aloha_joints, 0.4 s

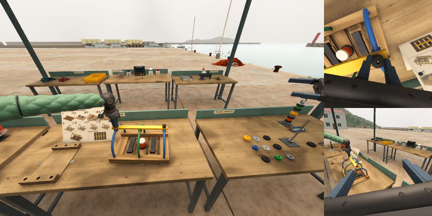R joints -7 61 47 106 -50 70 -58, 585 -656 578, 63 77 -7, 76 -60 26, 110. L joints 99 51 -110 102 -87 76 -167, 784 288 241, 0 0 -100, 60 80 0, 29. Torso joints 753. Base. Head -4 31. Camera 151 -10 755, 85 -6 -52, -7 -100 0
[1.732, 0.887, -1.916, 1.787, -1.520, 1.331, -2.914, 0.26, -0.120, 1.059, 0.815, 1.849, -0.873, 1.216, -1.020, 1.00, 0.753, 0.000, 0.000, 0.000, -0.073, 0.539]

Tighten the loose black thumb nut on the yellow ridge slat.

[1.731, 0.885, -1.915, 1.786, -1.520, 1.331, -2.914, 0.40, -0.120, 1.058, 0.815, 1.849, -0.873, 1.216, -1.020, 1.00, 0.753, 0.000, 0.000, 0.000, -0.071, 0.538]
